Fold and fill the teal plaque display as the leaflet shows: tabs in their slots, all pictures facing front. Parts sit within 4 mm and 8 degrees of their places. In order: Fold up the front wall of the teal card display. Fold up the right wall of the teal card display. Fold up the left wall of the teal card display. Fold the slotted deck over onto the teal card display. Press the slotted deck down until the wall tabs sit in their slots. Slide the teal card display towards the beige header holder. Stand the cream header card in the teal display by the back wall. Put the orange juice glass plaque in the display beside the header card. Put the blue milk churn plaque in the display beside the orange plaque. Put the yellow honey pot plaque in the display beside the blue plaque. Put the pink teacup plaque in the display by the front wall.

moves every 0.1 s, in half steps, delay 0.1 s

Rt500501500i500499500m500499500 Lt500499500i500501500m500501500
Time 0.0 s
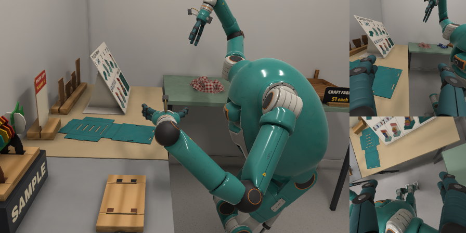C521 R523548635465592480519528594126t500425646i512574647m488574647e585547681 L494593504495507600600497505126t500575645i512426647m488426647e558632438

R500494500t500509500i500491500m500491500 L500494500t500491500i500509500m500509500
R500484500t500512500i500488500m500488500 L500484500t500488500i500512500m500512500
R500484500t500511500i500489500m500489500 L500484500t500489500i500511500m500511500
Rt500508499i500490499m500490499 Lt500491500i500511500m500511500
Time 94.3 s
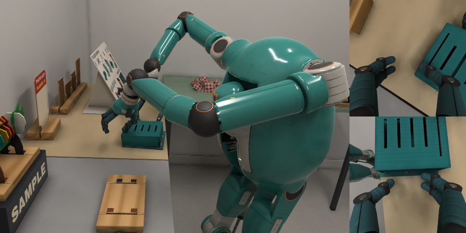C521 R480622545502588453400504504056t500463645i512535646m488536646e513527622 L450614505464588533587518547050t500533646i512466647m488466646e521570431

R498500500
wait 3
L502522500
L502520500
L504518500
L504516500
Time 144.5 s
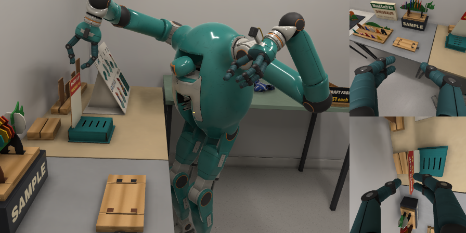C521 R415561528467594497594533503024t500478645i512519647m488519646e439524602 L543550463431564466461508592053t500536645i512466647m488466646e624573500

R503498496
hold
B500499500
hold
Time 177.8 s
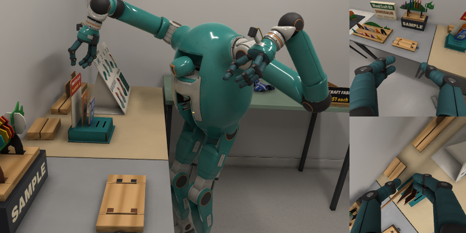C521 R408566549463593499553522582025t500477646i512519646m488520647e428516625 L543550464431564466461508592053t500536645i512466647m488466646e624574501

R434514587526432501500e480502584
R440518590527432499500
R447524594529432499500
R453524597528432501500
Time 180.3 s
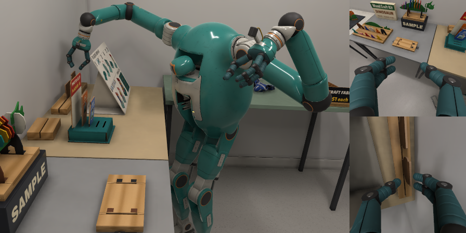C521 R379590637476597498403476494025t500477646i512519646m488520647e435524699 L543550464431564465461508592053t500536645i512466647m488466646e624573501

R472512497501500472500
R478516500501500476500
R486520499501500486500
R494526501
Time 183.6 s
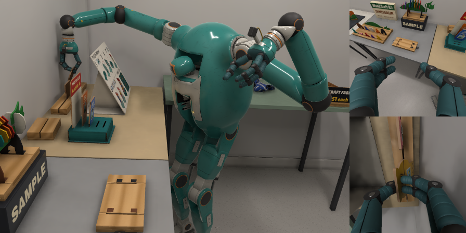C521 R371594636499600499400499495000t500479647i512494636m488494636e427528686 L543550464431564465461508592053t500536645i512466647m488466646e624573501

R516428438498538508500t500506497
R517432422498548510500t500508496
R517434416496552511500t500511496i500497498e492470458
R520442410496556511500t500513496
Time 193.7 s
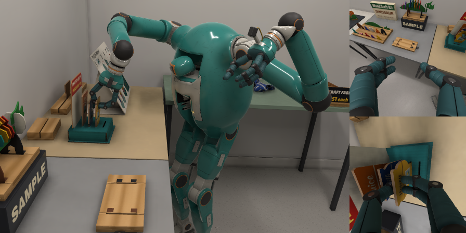C521 R435603526466594500594534504000t500479646i512495635m488495635e441532597 L543550464431564465461508592053t500536645i512466647m488466646e624573501

R496530497499500504500
R498522498
R500512500
hold
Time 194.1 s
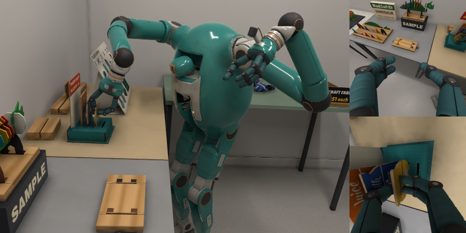C521 R435608525464593500593536504000t500479646i512495635m488495635e441535596 L543550464431564465461508592053t500536645i512466647m488466646e624573501

R500504500
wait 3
R500502500
hold
R500500500
hold
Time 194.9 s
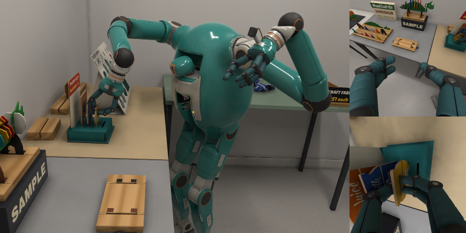C521 R435608525464593499593536504000t500479646i512495635m488495635e441535597 L543550464431564465461508592053t500536645i512466647m488466646e624573501

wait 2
Rt500494500i500508505m500508505
Rt500493500
Rt500494499i500508505m500508505
Ri500508504m500508504
Rt500501500i500509504m500509504
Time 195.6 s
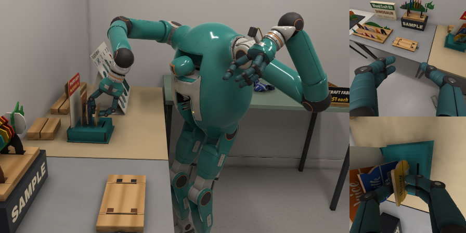C521 R435608525464593499593536504012t500473646i512502640m488502640e441535597 L543550464431564465461508592053t500536645i512466647m488466646e624573501

Rt500502501i500509504m500509504
Rt500503501i500509504m500509504
Rt500503500i500509503m500509503
Ri500509502m500509502
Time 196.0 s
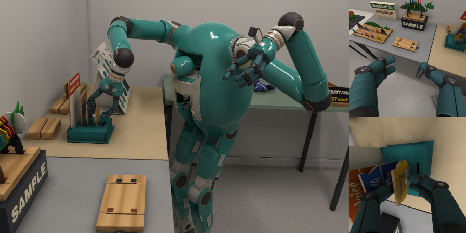C521 R435608525464593499593536504020t500475646i512512645m488512645e441535597 L543550464431564465461508592053t500536645i512466647m488466646e624573501

Rt500502499
hold
Rt500501500i500501501m500501501
hold
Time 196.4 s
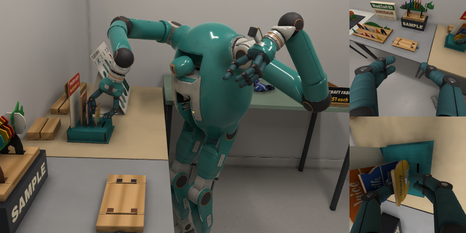C521 R435608525464593499593536504025t500477645i512520646m488519646e441535597 L543550464431564465461508592053t500536645i512466647m488466646e624573501

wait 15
R500486500
R500470500
R500452498
R502440500
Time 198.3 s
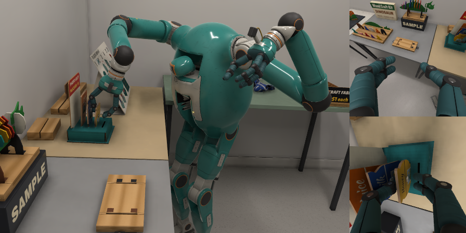C521 R435605525464593499593536504025t500478646i512519647m488519647e441533597 L543550464431564465461508592053t500536645i512466647m488466646e624573501

R506434503502498500500
R507434505504492501500
R501442515510474500500
R491448527518456500500
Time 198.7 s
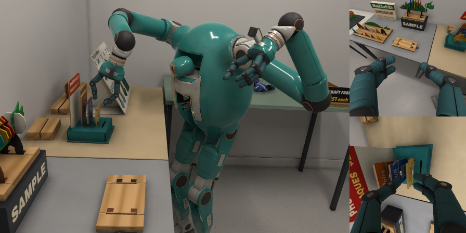C521 R436591526463593499593537507025t500478646i512519647m488519647e442526598 L543550464431564465461508592053t500536645i512466647m488466646e624573501

R479454535523444498500
R472458539525438499500
R470462541525436499500
R467464542525434499500
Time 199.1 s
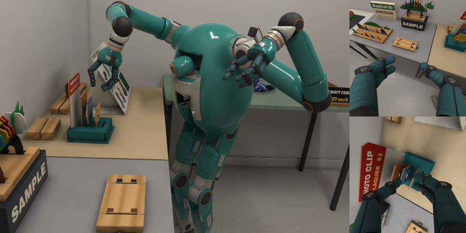C521 R432581533464593499582532547025t500478646i512519647m488519647e437520606 L543550464431564465461508592053t500536645i512466647m488466646e624573501

R465466544526434501500
R463468546526436501500
R458470547524436501500
R456472548525436499500e481482553
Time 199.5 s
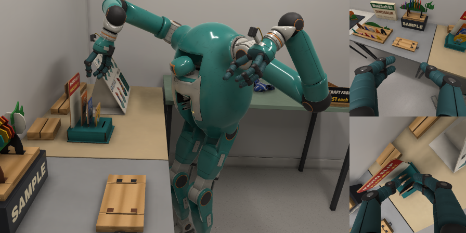C521 R424573542464593499548519585025t500478646i512519647m488519647e432515616 L543550464431564465461508592053t500536645i512466647m488466646e624573501

R451476552527434499500
R449480553526434501500
R442488558524436501500
R437494563524436501500
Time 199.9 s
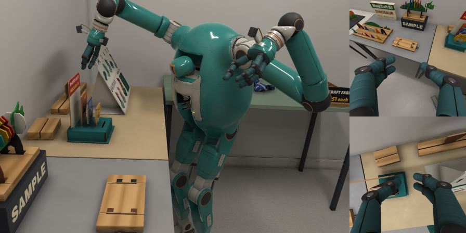C521 R414568553464593499502502600025t500478646i512519647m488519647e428513629 L543550464431564466461508592053t500536645i512466647m488466646e624573501

R434504569525436499500
R433514572524438501500
R434524577522440500500
R440534578522442500500
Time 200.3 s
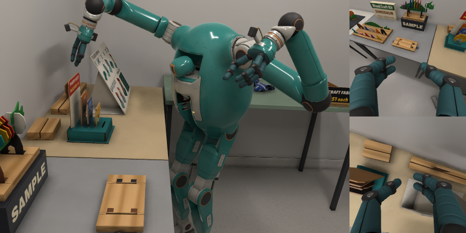C521 R400569568465594499456485589025t500478646i512519647m488519647e424515643 L543550464431564466461508592053t500536645i512466647m488466646e624573501

R448544579522442500500
R456550581522442500500e498516573
R465552583522442500500e502514574
R473552584522438500500e506516575
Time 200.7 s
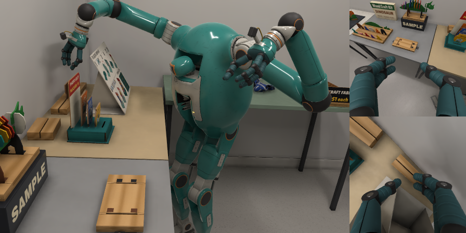C521 R388578585466594499423473558025t500478646i512519647m488519647e422519659 L543550464431564466461508592053t500536645i512466647m488466646e624573501

R482554584522436500500e510518575
R486550581522438500500e513514568
R492550564520450500500
R495542544514464501500
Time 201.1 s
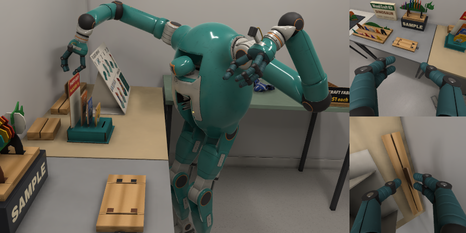C521 R383589603466594498407466513025t500478646i512519647m488519647e424523675 L543550464431564465461508592053t500536645i512466647m488466646e624573501

R498522522506482501500
hold
R500500498500500500500
hold
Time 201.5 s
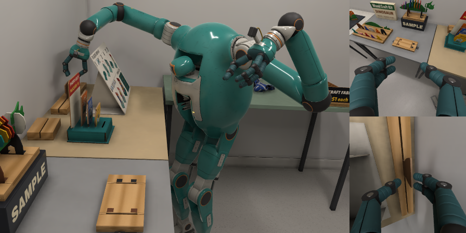C521 R383595609466594498406465495025t500478646i512519647m488519647e425524680 L543550464431564465461508592053t500536645i512466647m488466646e624573501

hold
hold
R486506499501500486500
R472510499501500472500
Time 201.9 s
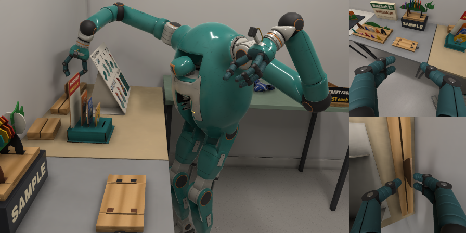C521 R383595609467594498406467495025t500478646i512519647m488519647e425524680 L543550464431564465461508592053t500536645i512466647m488466646e624573501

R466514497503500466500
R468514498502500468500
R472516499501500472500
R478516500501498476500
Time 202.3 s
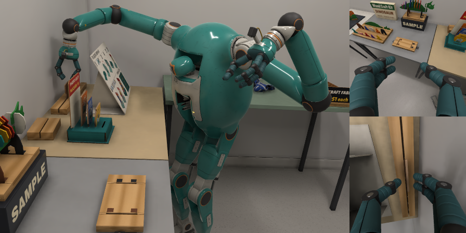C521 R376598609491600500401491495025t500478646i512519647m488519647e422527672 L543550464432564465461508592053t500536645i512466647m488466646e624573501

R486522499501500486500
R494526499501500494500
R498528500
R498528502
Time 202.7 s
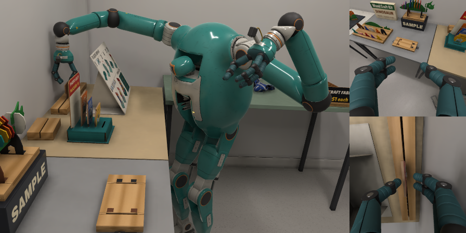C521 R374603608501600501400501494025t500478646i512519647m488519647e420532666 L543550464431564465461508592053t500536645i512466647m488466646e624573501

R498528502
R498526500
R498516500
hold
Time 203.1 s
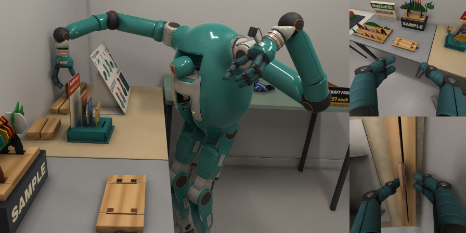C521 R373609609501600501400501494025t500478646i512519647m488519647e419534665 L543550464431564465461508592053t500536645i512466647m488466646e624573501

hold
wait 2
Rt500503500i500496501m500496501
Ri500491497m500491497
Rt500503500i500491497m500491497
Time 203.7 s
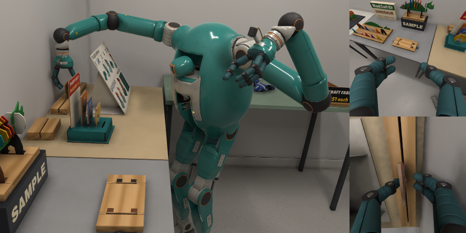C521 R373609609500600501400500494024t500478646i512519647m488519647e419535665 L543550464431564465461508592053t500536645i512466647m488466646e624573501

Ri500491497m500491497
Rt500502499i500491496m500491496
Rt500503499i500491496m500491496
Ri500491496m500491496
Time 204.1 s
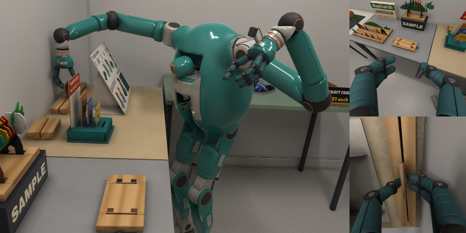C521 R373609609500600501400500494011t500480646i512508644m488508644e419535665 L543550464431564465461508592053t500536645i512466647m488466646e624573501

Rt500503499i500492495m500492495
Ri500492495m500492495
Ri500492495m500492495
Rt500503500i500492495m500492495
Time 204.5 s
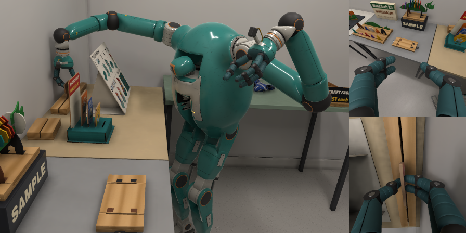C521 R373609609500600501400500494002t500481645i512500639m488500639e419535665 L543550464431564465461508592053t500536645i512466647m488466646e624573501

Ri500492495m500492495
Rt500506499i500492495m500492495
Rt500509498i500492495m500492495
R498496500t500512497i500492495m500492495
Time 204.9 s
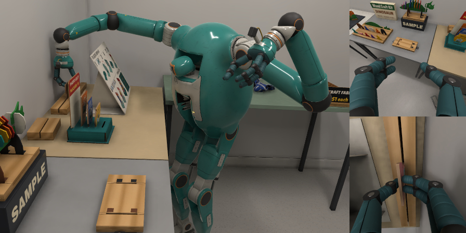C521 R373609609500600501400501494001t500478647i512496637m488496637e419535665 L543550464431564465461508592053t500536645i512466647m488466646e624573501

R496486499
R496472499
R500450498500502502500
R504432491500508502500e508464502
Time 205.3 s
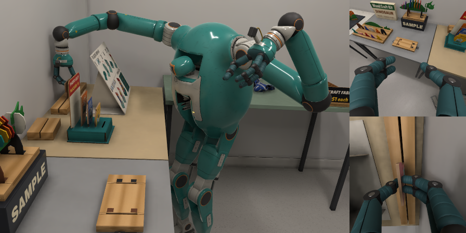C521 R373606609501600501400501494000t500478647i512495637m488495637e419534665 L543550464431564465461508592053t500536645i512466647m488466646e624573501

R515426466499524506500
R524430441498542510500
R529436424496554511500
R533440417495560513500
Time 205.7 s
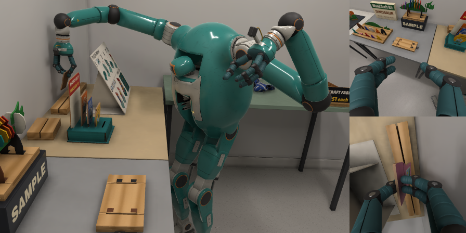C521 R376591602496600500401496511000t500479647i512494636m488494636e420526663 L543550464431564465461508592053t500536645i512466647m488466646e624573501

R537444416493564513500
R543446415491564515500
R549450418489566514500
R555456419487566514500e516462448
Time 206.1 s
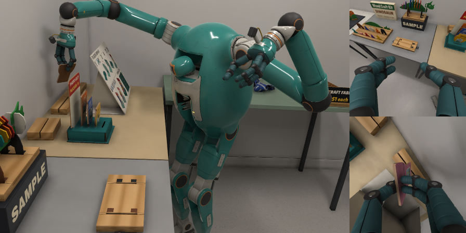C521 R383578584486599499417488555000t500479647i512494636m488494636e422520653 L543550464432564465461508592053t500536645i512466647m488466646e624573501

R562464421483568515500
R570470424483568515500
R577480431481568515500
R584488435479566514500
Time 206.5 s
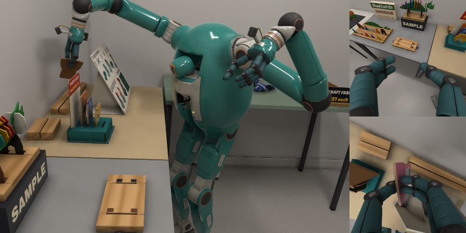C521 R397570567474597499455489589000t500479647i512494636m488494636e425512641 L543550464432564465461508592053t500536645i512466647m488466646e624573501

R589498442477564514500
R594508449475564511500
R597518454473562511500e529482445
R596528458471562513500e534484439
